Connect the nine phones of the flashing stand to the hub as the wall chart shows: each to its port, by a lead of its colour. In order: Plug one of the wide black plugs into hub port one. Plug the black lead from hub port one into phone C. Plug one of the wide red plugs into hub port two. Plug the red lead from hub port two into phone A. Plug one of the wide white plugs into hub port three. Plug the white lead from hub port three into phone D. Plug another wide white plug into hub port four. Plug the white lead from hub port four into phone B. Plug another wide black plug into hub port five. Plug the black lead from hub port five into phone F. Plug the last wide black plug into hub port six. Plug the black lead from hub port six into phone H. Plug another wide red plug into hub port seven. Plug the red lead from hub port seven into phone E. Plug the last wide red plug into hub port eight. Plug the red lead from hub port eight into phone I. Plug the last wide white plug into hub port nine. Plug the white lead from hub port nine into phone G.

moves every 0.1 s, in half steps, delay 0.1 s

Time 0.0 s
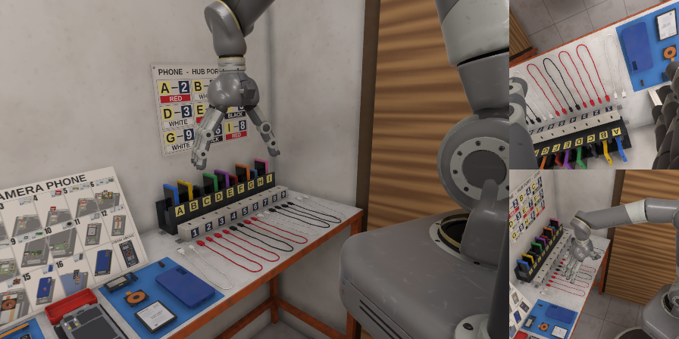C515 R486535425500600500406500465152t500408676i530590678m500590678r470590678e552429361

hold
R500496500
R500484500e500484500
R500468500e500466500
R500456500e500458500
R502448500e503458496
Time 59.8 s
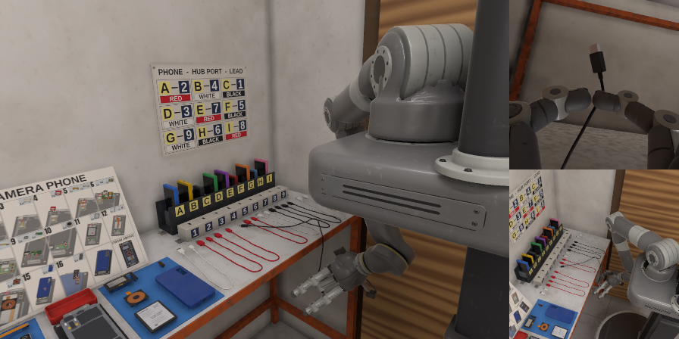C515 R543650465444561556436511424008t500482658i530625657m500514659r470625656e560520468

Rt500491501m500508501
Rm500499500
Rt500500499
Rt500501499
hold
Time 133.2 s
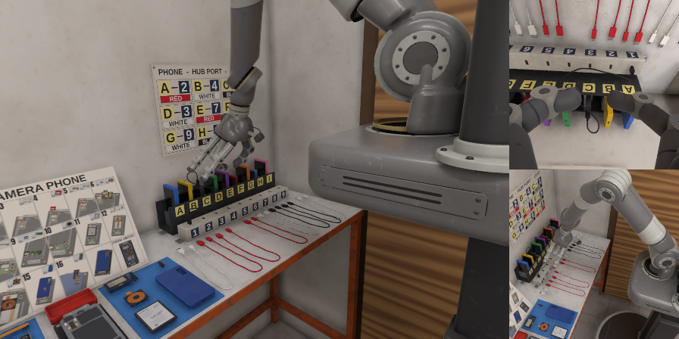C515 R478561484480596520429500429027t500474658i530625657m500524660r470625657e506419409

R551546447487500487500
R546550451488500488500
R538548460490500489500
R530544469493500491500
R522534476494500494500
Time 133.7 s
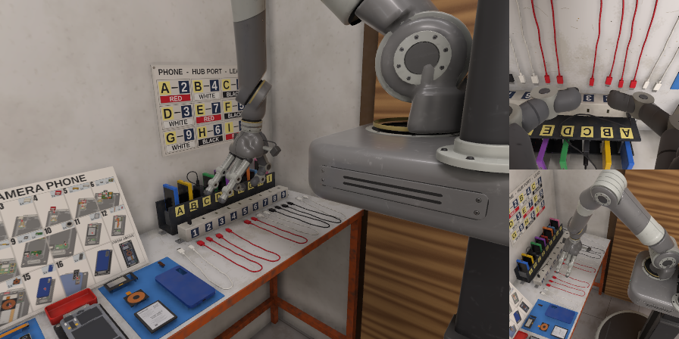C515 R491574471491599510429500430027t500474658i530625657m500524660r470625657e502422409

R514522485495500497500
R509510493
hold
R500500500
hold
hold
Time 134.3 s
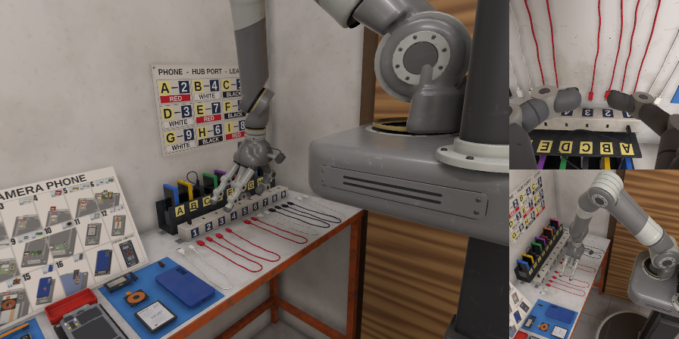C515 R494578468493599507429500430027t500474658i530625657m500524660r470625657e501425412

R501500498500502500500
R504502493500508500500
R505504487499516502500
R508506484501522503500
R512508479501528503500
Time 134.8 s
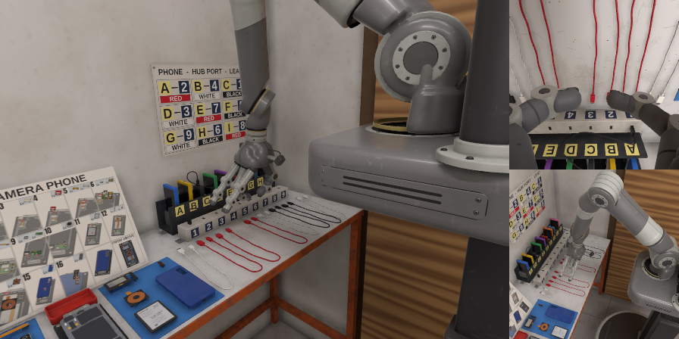C515 R495579466492599508423499436027t500474658i530625657m500524660r470625657e501425411

R514508476498532503500
R514508476498534503500
R513510478500534504500
R508510479500534504500
R506508483498534503500
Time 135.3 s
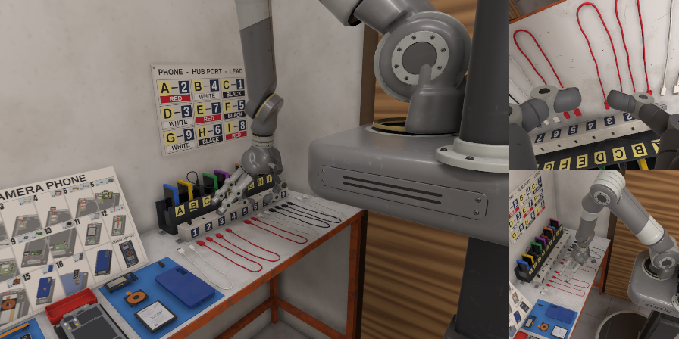C515 R498582459492599510407496464027t500474658i530625657m500524660r470625657e503423412

R504508486498534503500
R504510486500534504500
R503510490500534504500
R501508491499534506500
R501510491499534506500
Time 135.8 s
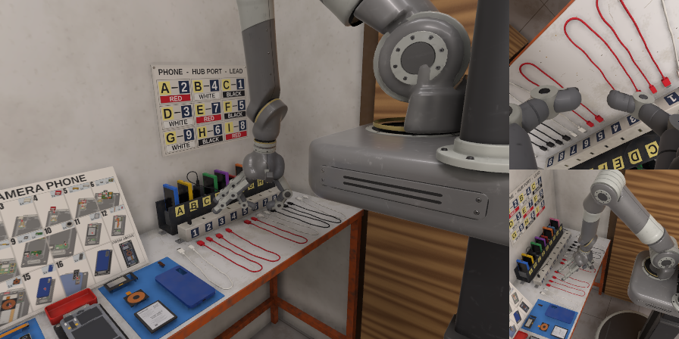C515 R499584456491599512400491497027t500474658i530625657m500524660r470625657e504423413

R500510493499534506500
R499508495499534506500
R496508495499534506500
R496510495497534505500
R495510497497532505500
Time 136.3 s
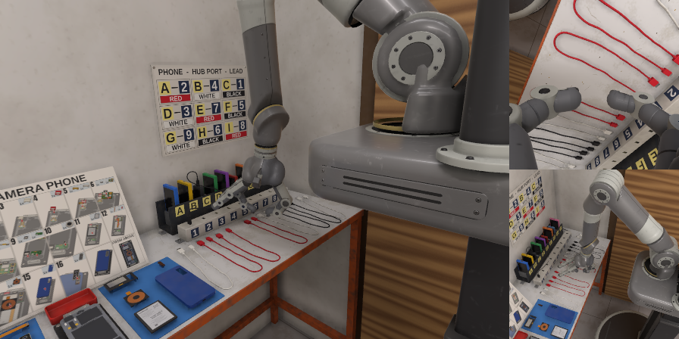C515 R498587454490599514406486531027t500474658i530625657m500524660r470625657e504424415

R495510501499532506500
R493510500499534506500
R493508500499534506500
R492508502499534506500
R491510504499534506500
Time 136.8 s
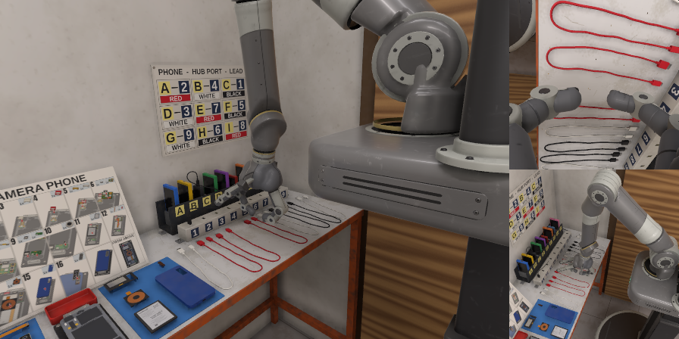C515 R497589454489598515422482560027t500474658i530625657m500524660r470625657e503426417

R491510504499534506500
R490508505499534506500
R489508507499534506500
R486510508498534508500
R485510510498532508500
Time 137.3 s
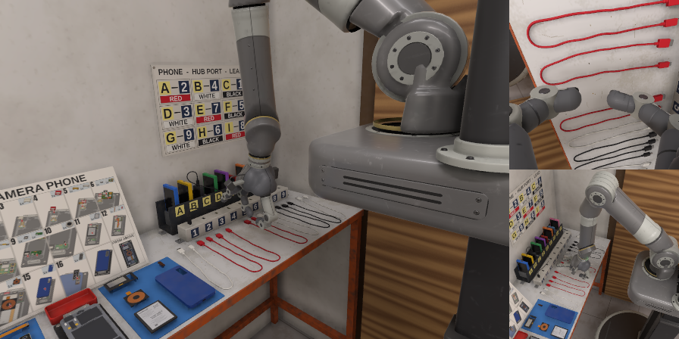C515 R494592456489598517448479583027t500474658i530625657m500524660r470625657e502429419

R485508510499532506500
R484508511498534508500
R483508513498534508500
R484510516498534508500
R482510515498534508500
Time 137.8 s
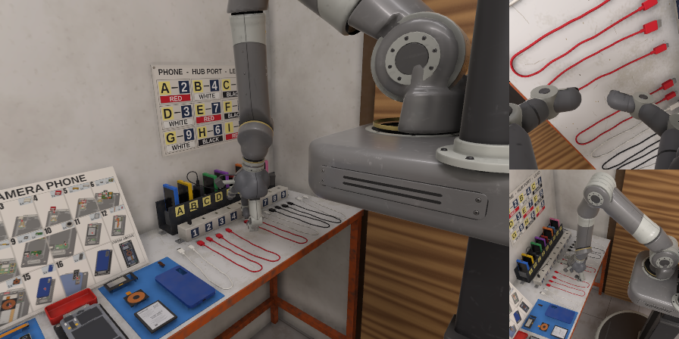C515 R489595459488598519480479596027t500474658i530625657m500524660r470625657e502431422

R482510515498534508500
R480508518499534509500
R477508519499532509500
R477510519498532508500
R476510521498534508500
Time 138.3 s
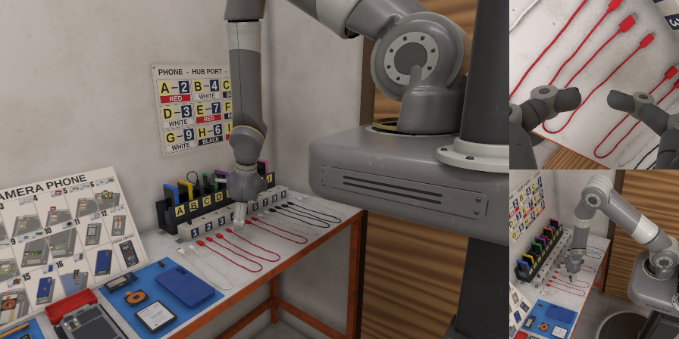C515 R483598464487597521514481597027t500474658i530625657m500524660r470625657e501435425

R475508522498534508500
R474508524498532508500
R472510527497532510500
R469510533498534511500
R468510534499534509500
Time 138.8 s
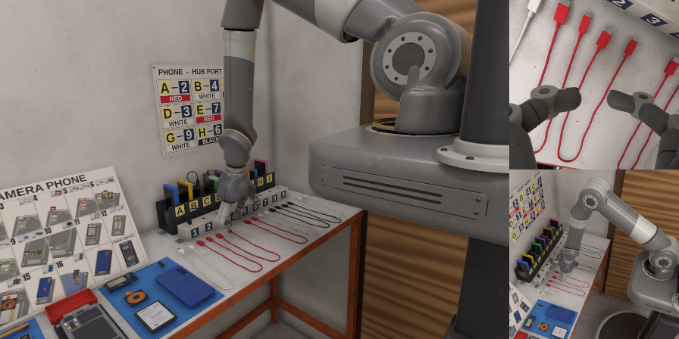C515 R476600471487597522547486587027t500474658i530625657m500524660r470625657e500439429

R466510533498532508500
R470514531498528508500
R477520526498522508500
R486516515500512504500
R495506504
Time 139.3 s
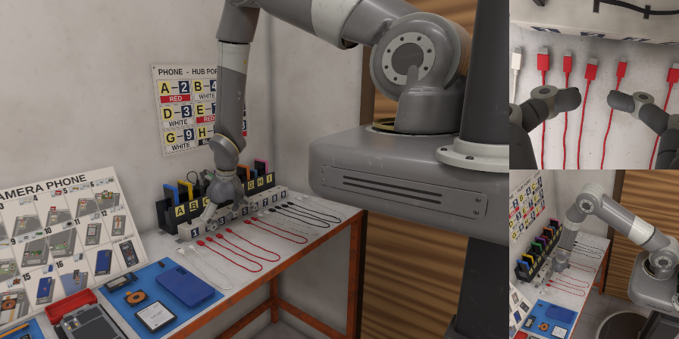C515 R468605479486596523569492572027t500474658i530625657m500524660r470625657e498446433

R499500497502500501500
hold
hold
R498510503500502500500
R495524504499504502500
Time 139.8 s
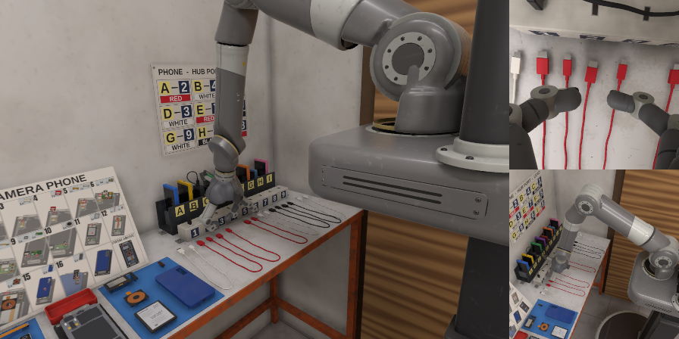C515 R467605480486596524569492571027t500474658i530625657m500524660r470625657e497447433

R495526504499504502500
R498518503
hold
R500502500
R500500500
